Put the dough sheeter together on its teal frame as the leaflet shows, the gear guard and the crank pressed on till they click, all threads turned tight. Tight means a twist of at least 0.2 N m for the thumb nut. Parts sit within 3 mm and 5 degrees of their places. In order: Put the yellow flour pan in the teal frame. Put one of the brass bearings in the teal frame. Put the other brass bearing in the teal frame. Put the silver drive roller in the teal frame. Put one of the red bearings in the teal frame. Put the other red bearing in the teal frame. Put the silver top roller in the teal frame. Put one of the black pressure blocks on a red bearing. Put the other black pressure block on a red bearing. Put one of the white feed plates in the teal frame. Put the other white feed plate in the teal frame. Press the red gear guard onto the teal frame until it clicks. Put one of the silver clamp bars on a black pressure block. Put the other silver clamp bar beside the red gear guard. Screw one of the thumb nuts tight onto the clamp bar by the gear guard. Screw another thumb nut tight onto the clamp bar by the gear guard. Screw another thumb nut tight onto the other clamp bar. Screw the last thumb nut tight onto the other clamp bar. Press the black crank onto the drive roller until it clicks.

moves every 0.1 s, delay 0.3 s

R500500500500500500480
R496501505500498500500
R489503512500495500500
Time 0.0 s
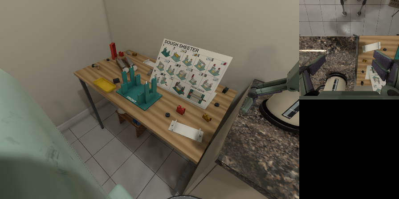C544 R570558291499600501424499565120e586540213 E541544

R481506521500491500500
R473509530500488500500
R469515534500485500500e505494537
R470521533500484500500
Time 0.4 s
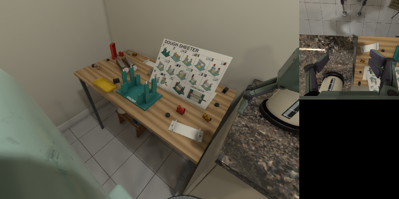C544 R567559295499600501421499561102e587539215 E541544

R478522524501488500500
R486521515501492500500
R494514507501496501500
hold
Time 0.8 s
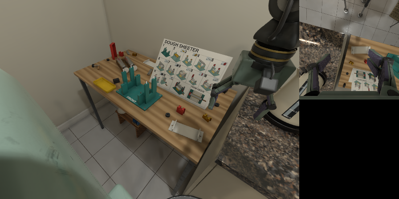C544 R555567309500600500410500543100e589538231 E541544

R500501500500500500500
hold
hold
B501502502
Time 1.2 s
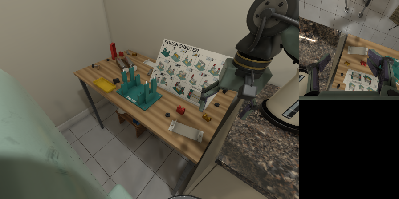C544 R552571312499600501408499538100e591540235 E541544

B504507505
B509514511
B513521516
B517527521
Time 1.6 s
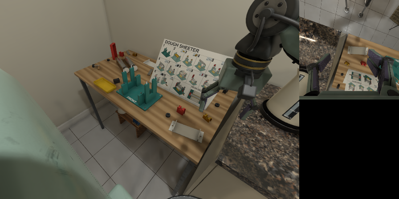C544 R552571312499600501408499538100e591540235 E541544

B520532525
B522535527
B523538529
B524540531
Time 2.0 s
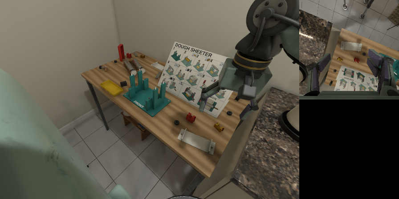C544 R552571311499600501408499538100e592540232 E541544

B524540532
B523539531
B522537529
B520533525
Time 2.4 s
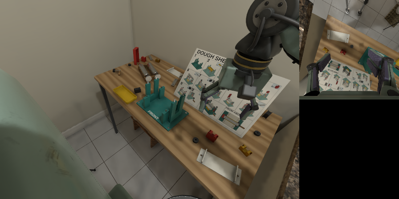C544 R552571311500600500408499538100e592540231 E541544

B518528522
B515523519
B510517513
B506510508
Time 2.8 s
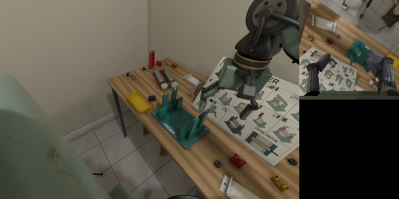C544 R552571311500600500408500538100e592540232 E541544

hold
hold
hold
hold
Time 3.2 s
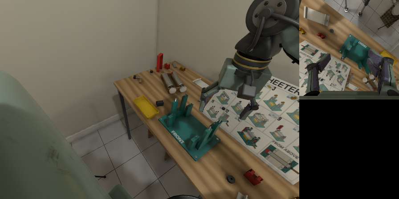C544 R552571311500600500408500538100e591540235 E541544

hold
hold
R499500501
R494502508500497500500
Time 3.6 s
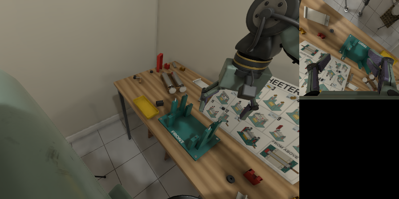C544 R552571311500600500408499538100e591540235 E541544

R488505518500494500500
R480509529500491500500
R473511537500487500500
R470512540500486500500e492497548
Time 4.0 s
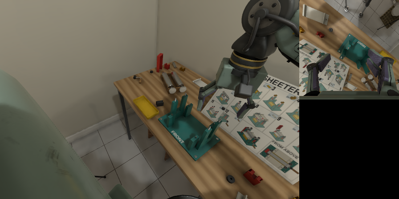C544 R550572314499600500406499535100e591540237 E541544

R470512541501486500500e488497548
R469511542501485500500
R469512542501485500500
R469514541501486500500
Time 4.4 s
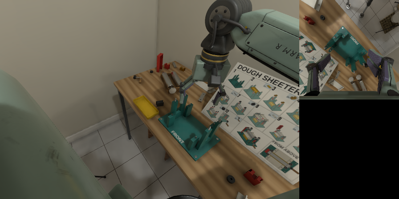C544 R539577330500600499401500517100e589539256 E541544

R468516540501486500500
R468518537501486500500
R467520536501485500500
R467523534501485501500
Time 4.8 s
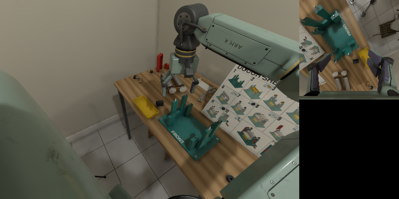C544 R525583348500600499400500495100e582540278 E541544

R467526533501485501500e476513534
R468529530501486500500
R467532528502486500500
R468535526501487500500
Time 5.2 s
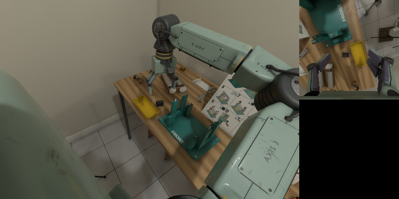C544 R511592364500600499404499473100e572546297 E541544

R470536523501487500500
R477534518501489501500
R484530512501493501500
R491522507501496500500
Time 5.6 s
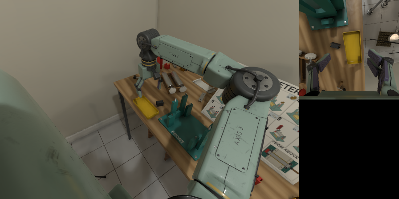C544 R497607376501600499411500454100e560553310 E541544

R496513503501498500500
R498508501
R500504500
hold
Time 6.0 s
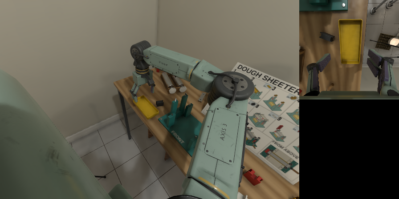C544 R490618380501600499416500445100e554560317 E541544

hold
R500500500
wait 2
R500508498
R500516495
R500521494500499500500
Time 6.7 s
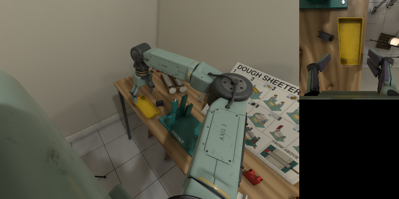C544 R490620381500600500416500445100e554561317 E541544

R501520495
R501515497
R500510499500500501468
R500506500
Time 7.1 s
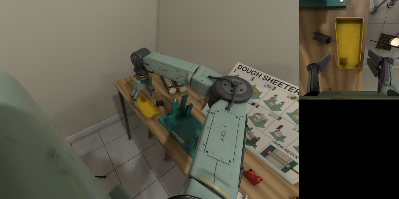C544 R490626379500600500417500445100e556564317 E541544

R500504500500500500500
hold
hold
hold
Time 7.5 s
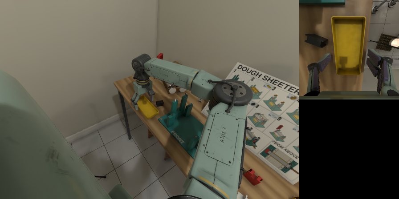C544 R490631378500600500417500444095e557566316 E541544

hold
hold
hold
R500493500
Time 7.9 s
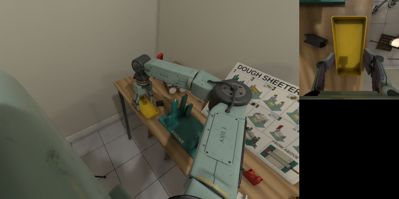C544 R490631378500600500417500444076e557566317 E541544

R500486500
R500478500
R500474499
R500477500
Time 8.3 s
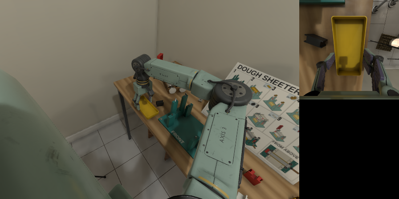C544 R490630378500600500417500444076e557566316 E541544

R500484500500504500500
R500492500500523500500
R500497500500544500500
R500500500500552500500
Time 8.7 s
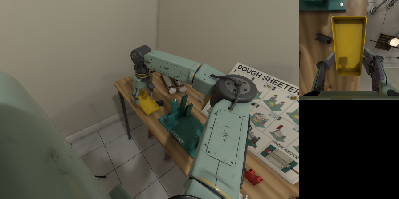C544 R490620378500600500417500445076e556561316 E541544

R500500500500554500500
R500500500500554500500
R500500500500554500500
R500500500500555500500e497486497
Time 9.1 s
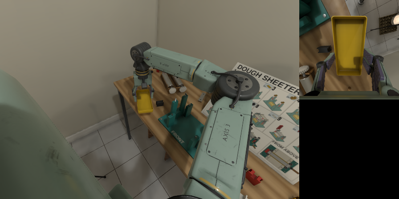C544 R490618378500600500400500496076e556558315 E541544

R501499500501552500500
R502492498501534500500
R504485495500518501500
R507476492500514501500e509497493
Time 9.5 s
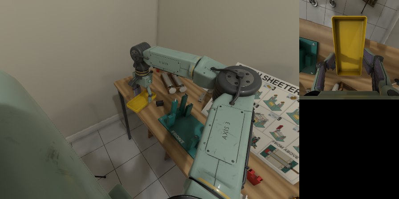C544 R490618378500600499431500572076e554553315 E541544

R510469490500516500500e511497492
R512466489499518500500
R512467489499518500500e508489489
R513468488500518500500e510495490
